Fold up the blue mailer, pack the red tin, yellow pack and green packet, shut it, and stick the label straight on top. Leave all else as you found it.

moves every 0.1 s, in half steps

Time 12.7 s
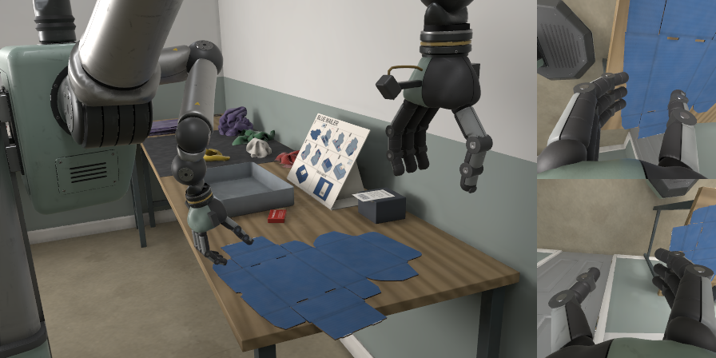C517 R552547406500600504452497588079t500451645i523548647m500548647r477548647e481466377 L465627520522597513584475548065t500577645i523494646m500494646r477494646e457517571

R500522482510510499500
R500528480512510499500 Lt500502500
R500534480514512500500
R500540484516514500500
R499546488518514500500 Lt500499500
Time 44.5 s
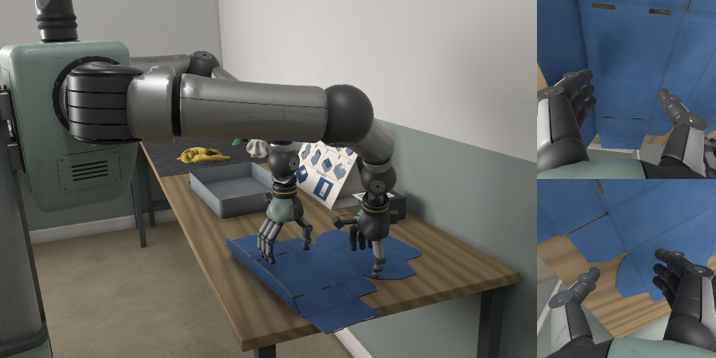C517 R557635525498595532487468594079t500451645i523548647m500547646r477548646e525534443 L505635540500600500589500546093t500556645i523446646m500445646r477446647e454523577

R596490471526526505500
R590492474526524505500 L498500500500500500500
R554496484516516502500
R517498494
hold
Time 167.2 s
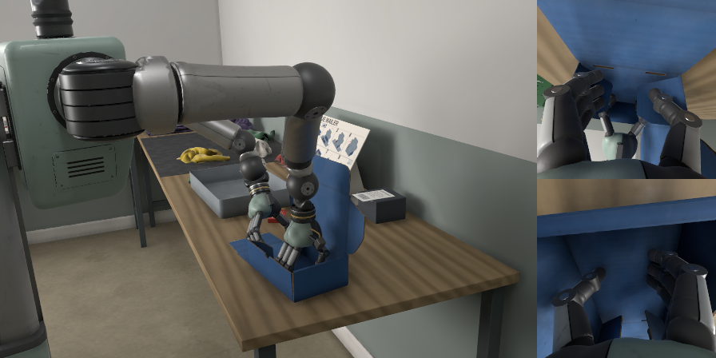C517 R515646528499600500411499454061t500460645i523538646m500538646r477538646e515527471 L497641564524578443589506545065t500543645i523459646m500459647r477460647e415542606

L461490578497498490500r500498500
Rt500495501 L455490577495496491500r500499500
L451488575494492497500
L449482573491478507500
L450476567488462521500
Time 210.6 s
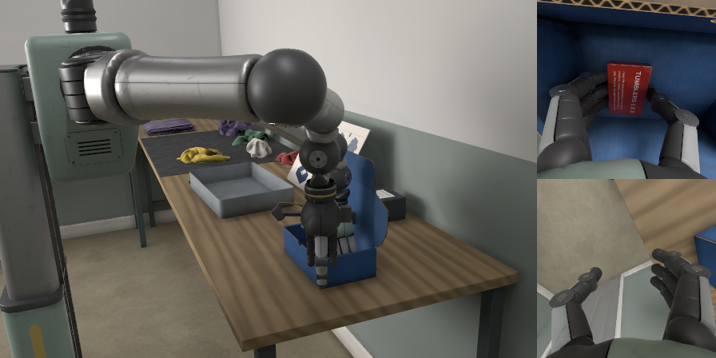C517 R520615472500600500511500599073t500454645i523544647m500544647r477544647e503518407 L537647541500600499468501595053t500537645i523466646m500466646r477466646e476540568

Lt500501500i500498500r500498500
Lt500504500i500494500m500495500r500495500
Lt500504500i500494500m500494500r500494500
Lt500503500i500493500m500493500r500494500
Lt500501500r500495500
Lm500495501
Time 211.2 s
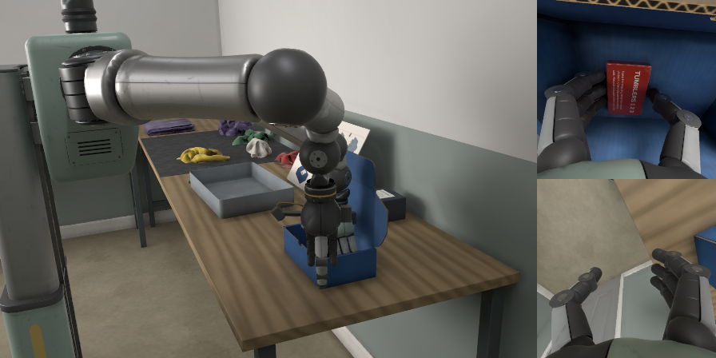C517 R520615472500600500511500599073t500454645i523544647m500544647r477544647e503518407 L537647541500600499468501595061t500540645i523461646m500461646r477461646e476540568

Lr500496501
L496482502i500497501
L496450502i500498501
L496422502i500501500m500501500r500501500
L494414501i500503500r500503500
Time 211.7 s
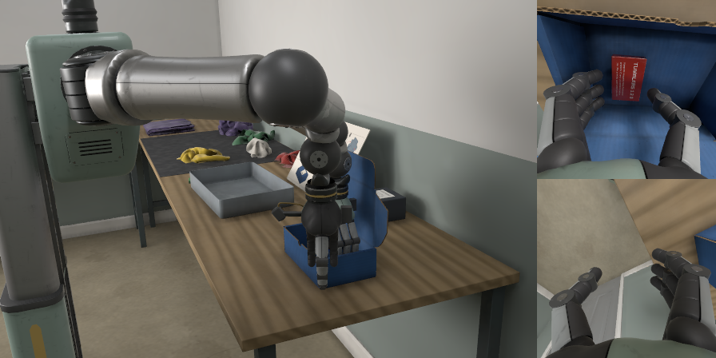C517 R520615472500600500511500599073t500454645i523544647m500544647r477544647e503518407 L537635541501600500468500595064t500540645i523459647m500459647r477459647e476533573

L494416503m500503499
L496416502
L496434500m500501500
L496468502
hold
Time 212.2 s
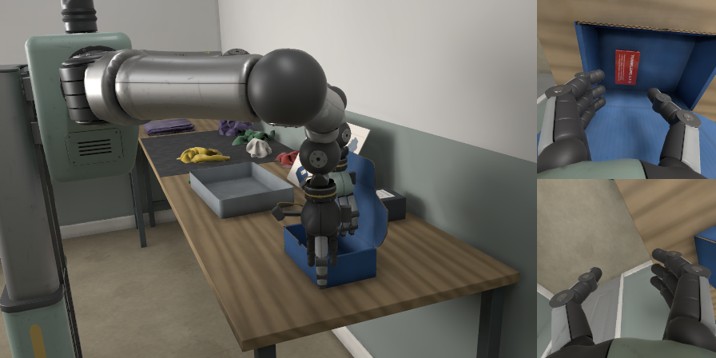C517 R520615472500600500511500599073t500454645i523544647m500544647r477544647e503518407 L536620541500600500468500595062t500540645i523461647m500461647r477461647e477523578

hold
hold
hold
L496498504
L494498503
Le503492494
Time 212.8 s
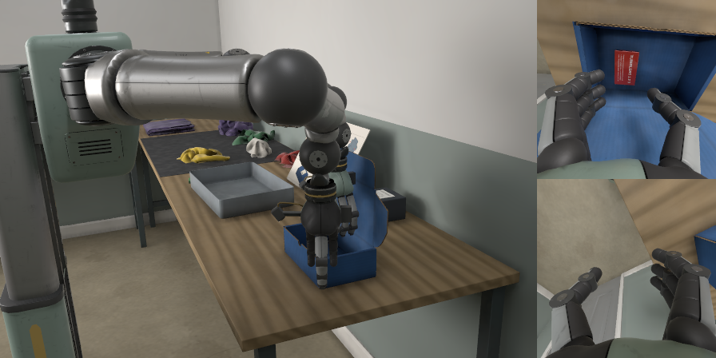C517 R520615472500600500511500599073t500454645i523544647m500544647r477544647e503518407 L536620542500600500468500595062t500540645i523461647m500461647r477461647e477523579

hold
L498498502
hold
L484498514500510500500t500503501i500497500m500497500r500497500
L459494542500534500500t500507501i500494500m500494500r500494500
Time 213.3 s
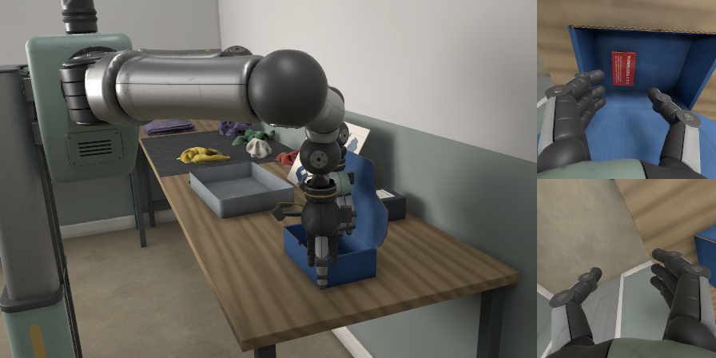C517 R520615472500600500511500599073t500454645i523544647m500544647r477544647e503518407 L534620544500600500474500596064t500541645i523460647m500460647r477460647e477521580

L440490568500550500500t500510500i500490500m500490500r500490500
L433490575500556502500t500512500i500489500m500489500r500489500
L433492571500556502500t500510500i500491500m500491500r500491500
L435492571500556502500t500507500
L447492556500544500500
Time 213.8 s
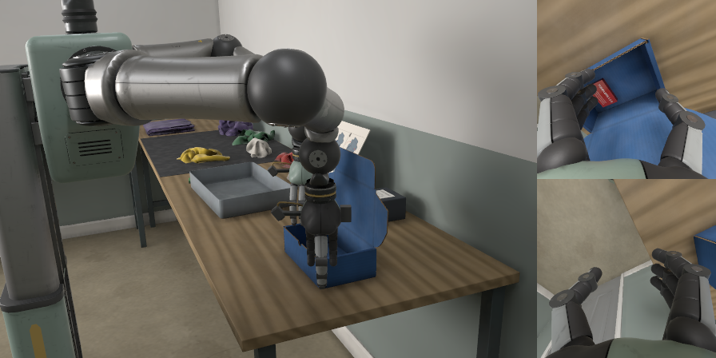C517 R520614473500600500511500599073t500454645i523544647m500544647r477544647e503518407 L517618563500600500525500597089t500554645i523448647m500448647r477448647e468514605

L473494527500522500500
L491498507500506502500
Li500499500
hold
hold
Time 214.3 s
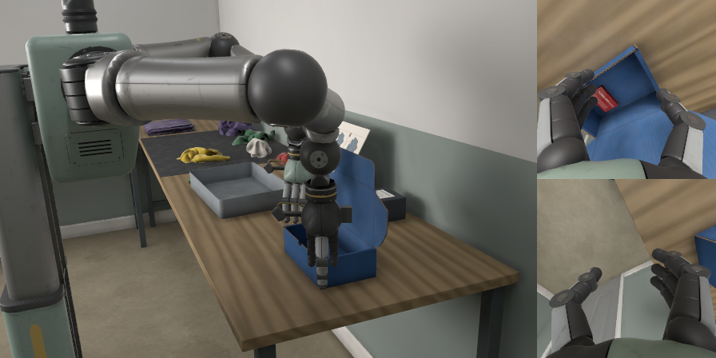C517 R521615472500600500511500599073t500454645i523544647m500544647r477544647e503518407 L516618565500600500531500595090t500555645i523447647m500447647r477447647e466513609

Lm500499500
B501503501
B502508502
B503514504
B504520506
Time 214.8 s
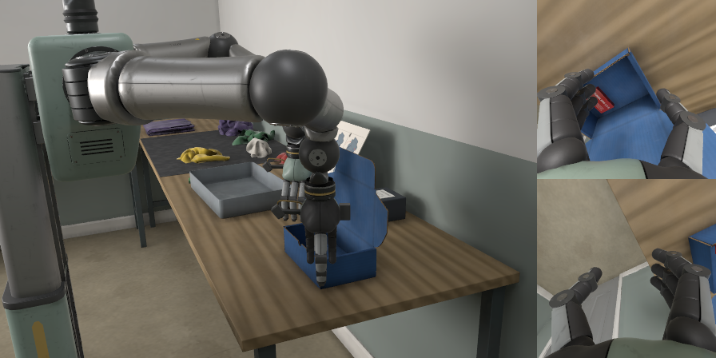C517 R520615477500600500510500600073t500454645i523544647m500544647r477544647e503518411 L515618570500600500530500595090t500555645i523447647m500447647r477447647e465513613

B506526508
B507532510
B508537512
B509543513
B510548514
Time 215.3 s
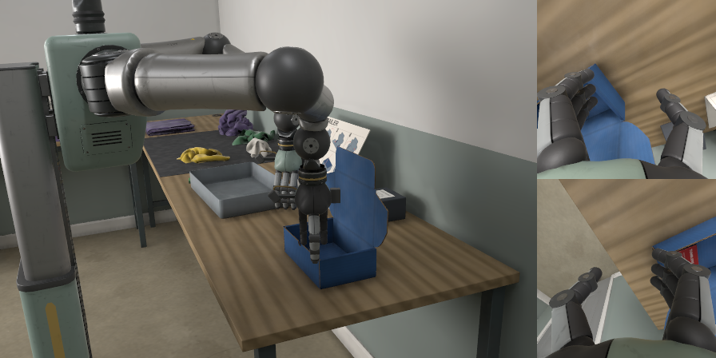C517 R519615503500600500506500600073t500454645i523544647m500544647r477544647e504518434 L509618595500600500526500597090t500555645i523447647m500447647r477447647e458513634

B511551516
B511555518
L498498502 B512559518
B513563519
B514566520
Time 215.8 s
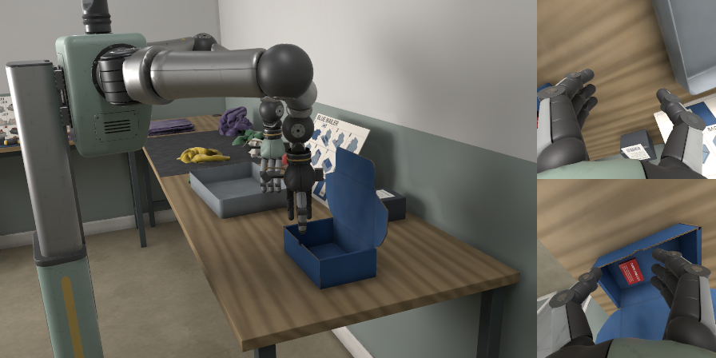C517 R514615544500600500499500600073t500454645i523544647m500544647r477544647e504518473 L498618635500600500519500598090t500555645i523447647m500447647r477447647e444513669

B514568521
B514570522
B514570522
B515571522
B515571522
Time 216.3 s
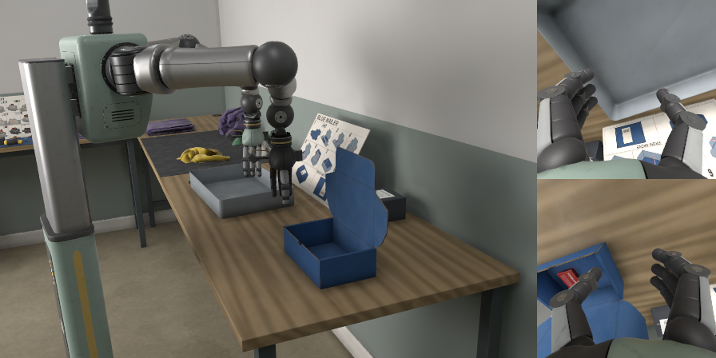C517 R504614593500600499490501600073t500454645i523544647m500544647r477544647e500518521 L480618683500600500511500599090t500555645i523447647m500447647r477447647e425513711

B514571522
B514571522
B514569521
B514566520
B513564520
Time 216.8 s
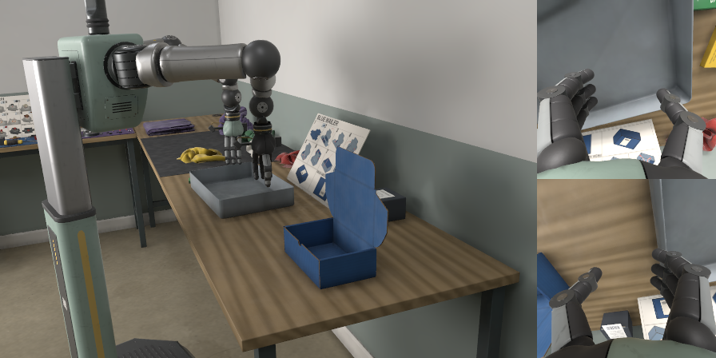C517 R490614640500600499482501598073t500454645i523544647m500544647r477544647e493518567 L460618727500600500503500600090t500555645i523447647m500447647r477447647e402513751

B513562519
B512558518
B511554517
B510550515
B510546514
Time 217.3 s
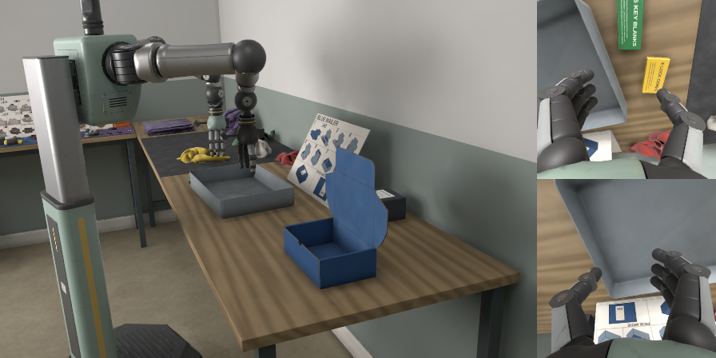C517 R477614676500600499476501597073t500454645i523544647m500544647r477544647e484518605 L441618762500600500496500600090t500555645i523447647m500447647r477447647e381513783

B509541513
B508535511
B506529509
B505524507
B504518505
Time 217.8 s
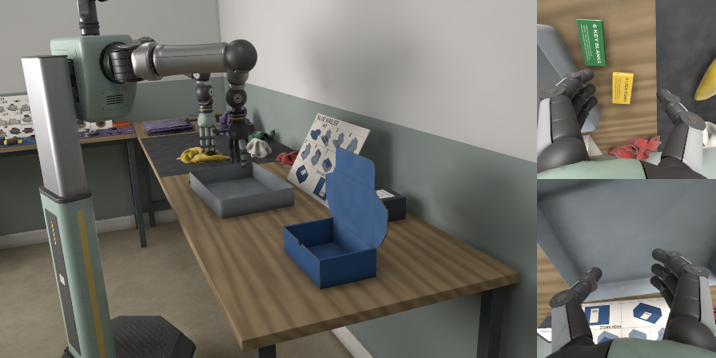C517 R468614697500600499473501596073t500454645i523544647m500544647r477544647e477518628 L429618780500600500493500600090t500555645i523447647m500447647r477447647e367513801

B503512504
B501506502
hold
hold
hold
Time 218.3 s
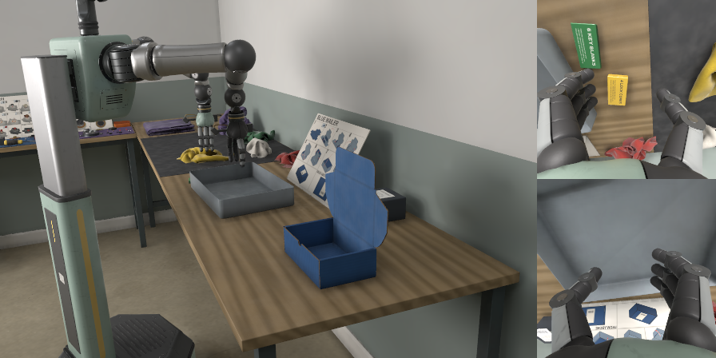C517 R467615699500600500472500596073t500454645i523544647m500544647r477544647e476518632 L427618782500600500492500600090t500555645i523447647m500447647r477447647e365513804

hold
hold
hold
hold
hold
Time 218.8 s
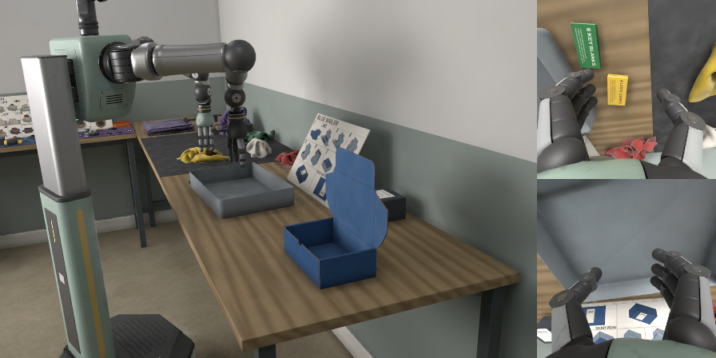C517 R467615699500600500472500596073t500454645i523544647m500544647r477544647e476518632 L427618783500600500492500600090t500555645i523447647m500447647r477447647e365513804

R494498501 L502502498t500499500r500498500
R470500515500504500500t500501500e505488525 L527516495t500496500i500503500m500503500r500502500
R447502526500508500500t500505500i500498500m500498500r500498500e507482545 L555534490t500493500i500506500m500506500r500506500
R436504531500508500500t500501500i500499500m500499500r500499500 L570542488t500490500i500509500m500510500r500510500
R434504533500508500500t500503500i500498500m500498500r500498500 L570544486500502498500t500499500i500500499m500500499r500499500
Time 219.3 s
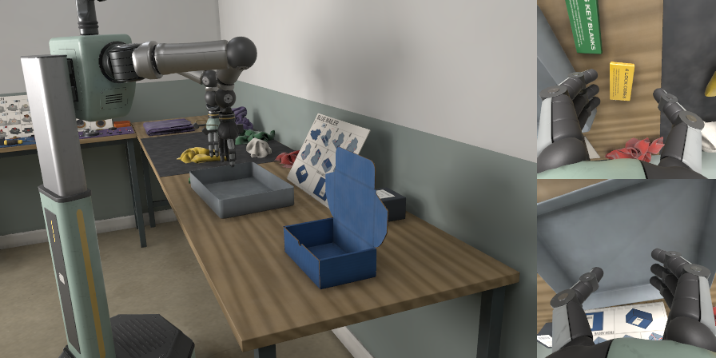C517 R456615705500600500477500597070t500456645i523543647m500543647r477543647e477516639 L440625780499600500492500600077t500548645i523453647m500453647r477453647e374518796

R432504530500510500500t500500501i500499500e503490563 L556550486t500490500i500504500m500504500r500503500
R432502530500510500500t500500501e500484566 L541558491t500503500i500501500m500501500
R434502533500508500500t500499500e499496564 L521564496t500499499i500505500m500505500r500503499
R432502532500508500500e494506568 L504568498t500500499i500504500r500503499
R434504533500510500500e492506568 L498560500t500497500r500503500
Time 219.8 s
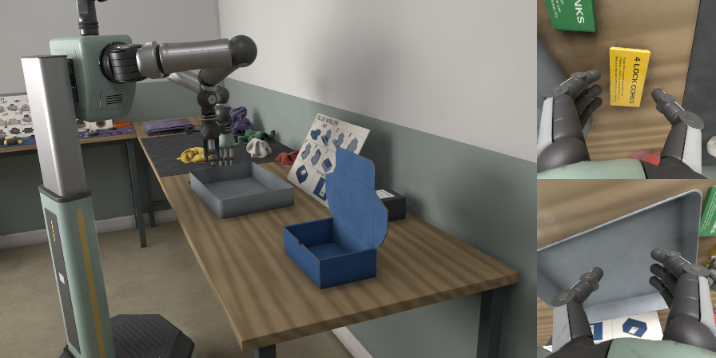C517 R439617713500600500486500599069t500456645i523542647m500543647r477543647e476515657 L448643779500600500493500600073t500547645i523456647m500456647r477455647e383531784

R440502529500508500500e491512559 L498544500t500493500i500504500m500504500r500504500
R462500518502504500500e494506534 L496524500t500483498i500509499m500509499r500509499
R483500504502502500500t500501500e497504512 Lt500500499i500501500m500501500r500501500
Lt500503500i500498500m500498500
hold
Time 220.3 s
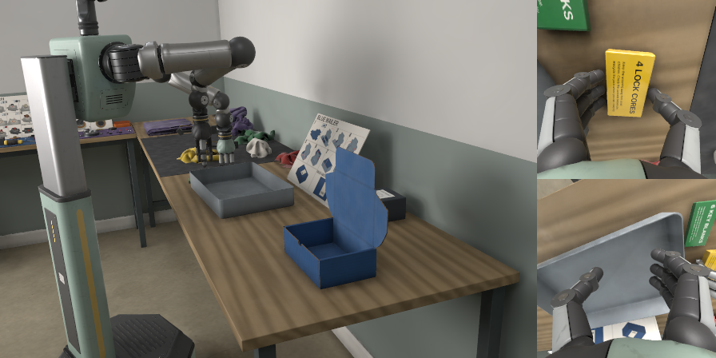C517 R432617716500600500489500599069t500456645i523542647m500543647r477543647e475516666 L448647779500600500493500600065t500542645i523459647m500459646r477460646e384536782

Li500496500r500497500
Li500498500r500497500
R498498504 Li500499500r500497500
R498498504
Lr500498500
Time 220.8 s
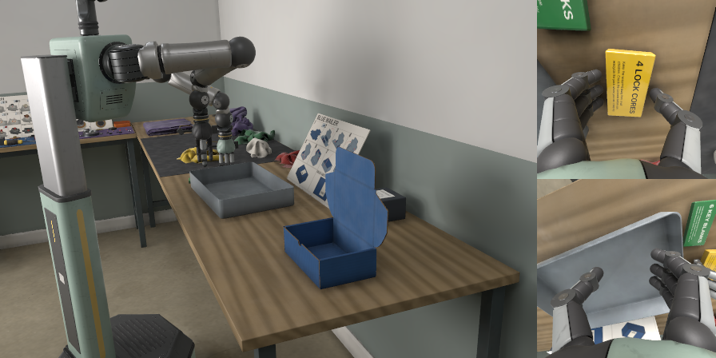C517 R432617717500600500489500599069t500456645i523542647m500543647r477543647e475516666 L448647779500600500493500600068t500544645i523457646m500458646r477457646e384535782

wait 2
Lt500496500i500504500m500504500r500504500
Lt500495500i500505500m500505500r500505500
Li500505500
Lt500495500i500505500m500505500r500505500
Lt500495500i500505500m500505500r500505500
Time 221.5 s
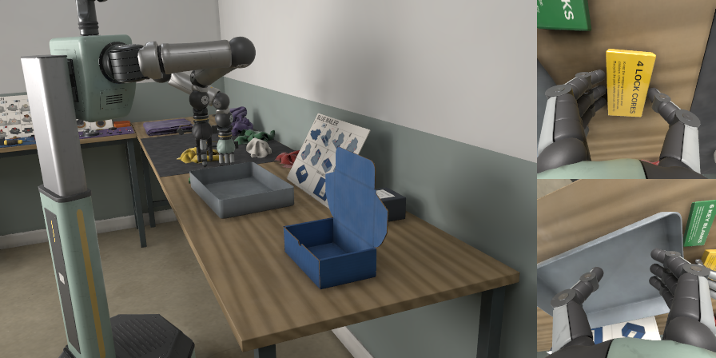C517 R432617717500600500489500599069t500456645i523542647m500543647r477543647e475516666 L448647779500600500493500600058t500539645i523463646m500463646r477462646e384535782

Lt500495500i500505500m500505500r500505500
Lt500495500i500505500m500505500r500505500
Lt500500499i500505500m500505500r500505500
Li500500501m500499500r500505500
Lt500496499i500501500m500501500r500501500
Lt500489499i500502500m500503500r500501500
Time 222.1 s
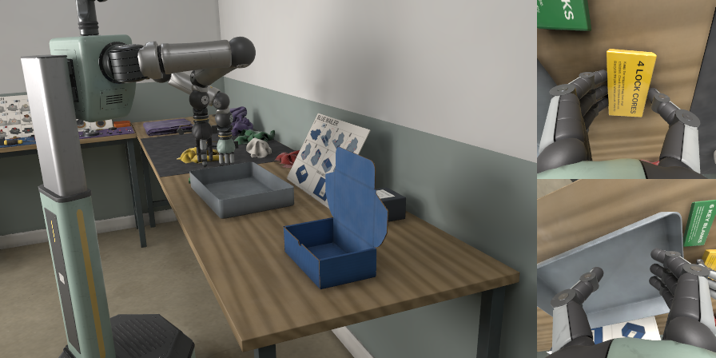C517 R432617717500600500489500599069t500456645i523542647m500543647r477543647e475516666 L448647779500600500493500600054t500538645i523466647m500466647r477467647e384535782

Lt500484498i500506499m500507499r500504499
Lr500505499
Li500508499m500508499r500507499
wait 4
L496480500
L496444500
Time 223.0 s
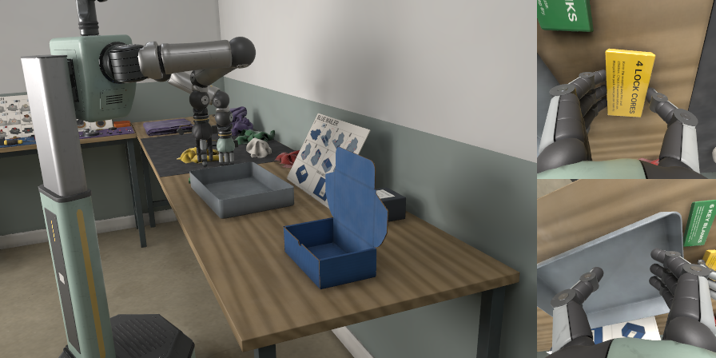C517 R432617717500600500489500599069t500456645i523542647m500543647r477543647e475516666 L448644779500600500493500600051t500535645i523466647m500466647r477466647e384534782

L498416502
L496408502
R490498519 L481412508500496500500
R480502554 L459420519500488502500
R473504579 L431440536500480502500e447452560
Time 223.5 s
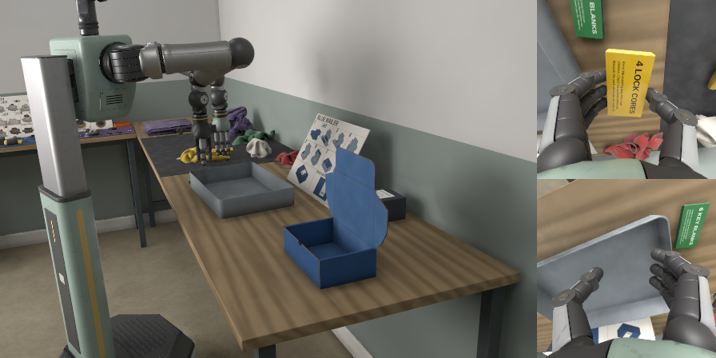C517 R430618724500600500489500599069t500456645i523542647m500542647r477543647e473517671 L443622781500600500487500599051t500535645i523466647m500466647r477466647e378520792

R470504587 L406468549498472500500
R468502585500498500500 L391488556498468500500
R470504583 L387492555500468500500
R472502581 L391492554500468500500
R472502581 L391494554500468502500
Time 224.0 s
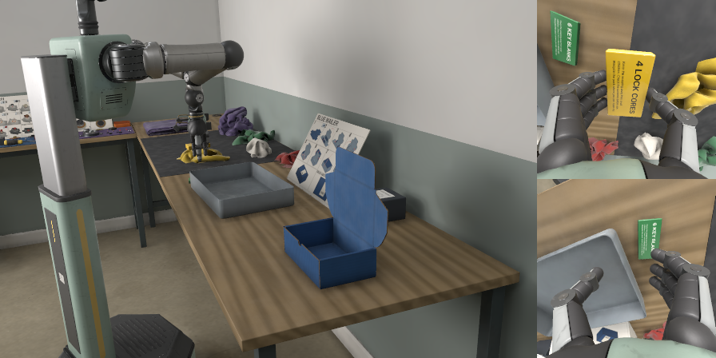C517 R423619748500600500488500599069t500456645i523542647m500542647r477543647e464519692 L414619797501600500458500591051t500535645i523466647m500466647r477466647e352515812

R473514573e456506565 L391494554500468502500e401492541
R479532560 L391494554500466502500
R487532539 L415494538500474500500
R494516515 L458496517500488500500
hold
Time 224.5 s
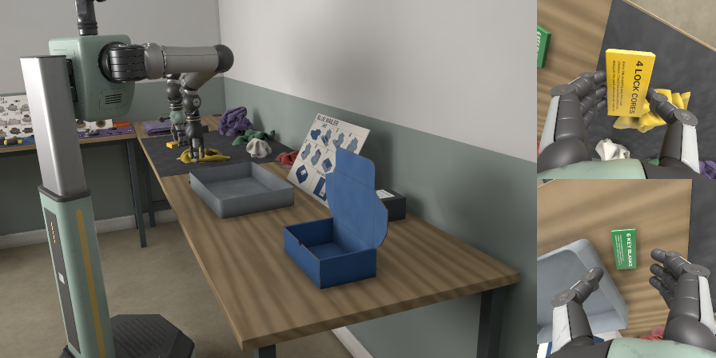C517 R418625760500600500488500599069t500456645i523542647m500542647r477543647e455523704 L393618808501600500440501580051t500535645i523466647m500466647r477466647e328514820

hold
hold
hold
hold
R496498496
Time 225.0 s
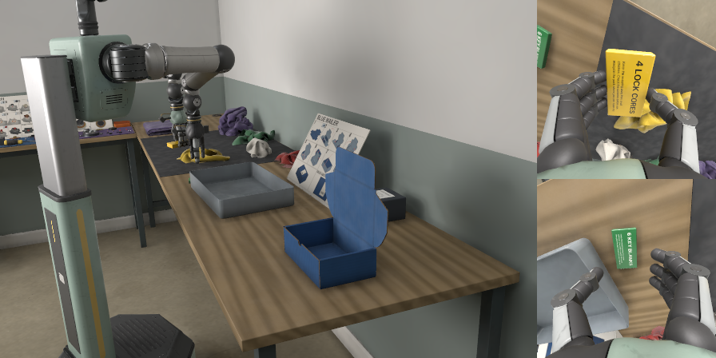C517 R419625760500600500488500599069t500456645i523542647m500542647r477543647e455523704 L394618807500600500440500580051t500535645i523466647m500466647r477466647e328514820

hold
hold
hold
hold
R500534498t500502500i500499500m500498500r500498500
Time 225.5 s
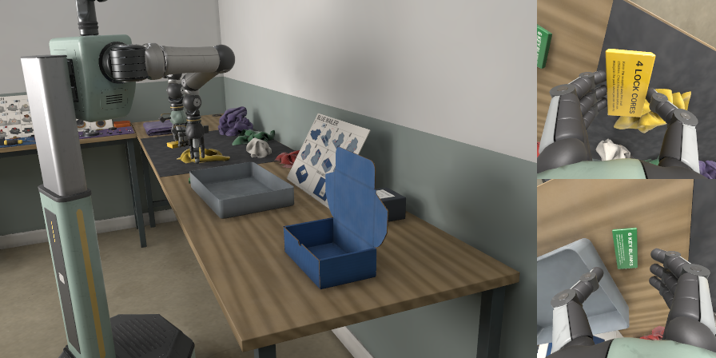C517 R419625759500600500488500599069t500456645i523542647m500542647r477542647e456523704 L394618807500600500440500580051t500535645i523466647m500466647r477466647e328514820

R500568496t500501500i500500499m500499500r500499500
R501578494500502500500t500504500i500498500m500498500r500498500
R502572496t500501500i500499500
R500562496m500499500r500499500e485538508
R498546496t500506500i500497500m500497500r500497500e487524509
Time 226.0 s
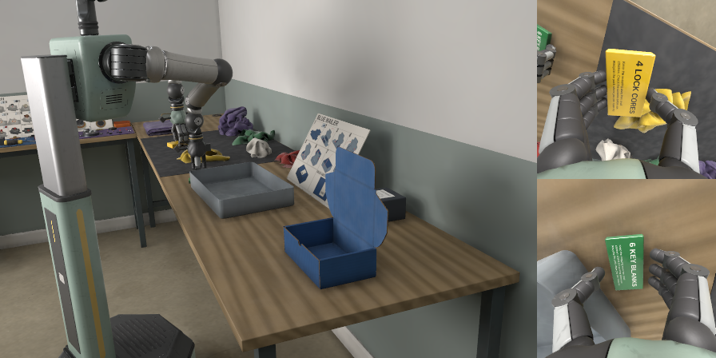C517 R419645759500600499489501599065t500458645i523541647m500541647r477541647e453535705 L394618807500600500440500580051t500535645i523466647m500466647r477466647e328514820

R498524498t500501500i500499500m500499500r500499500
R500508496t500503500i500498500m500498500r500498500
Rt500499500i500499500
hold
Rt500502500i500498500m500498500r500498500
Rt500505500i500495500m500495500r500495500
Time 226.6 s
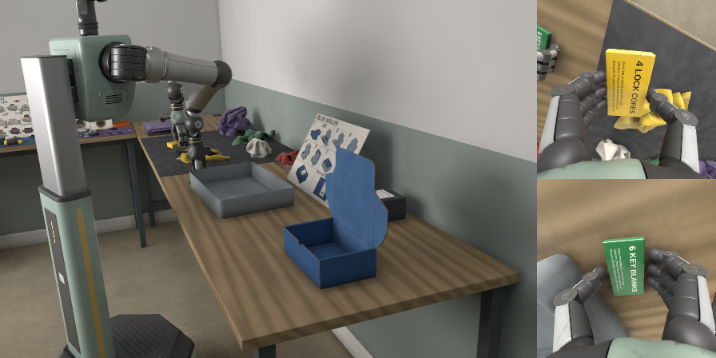C517 R419647759500600500489500599061t500461645i523539647m500539647r477539647e452536705 L394618807500600500440500580051t500535645i523466647m500466647r477466647e328514820

hold
Rt500505500i500495500m500495500r500495500
Rt500505500i500495500m500495500r500495500
Rt500505500i500495500m500495500r500495500
Rt500506500i500495500m500495500r500495500
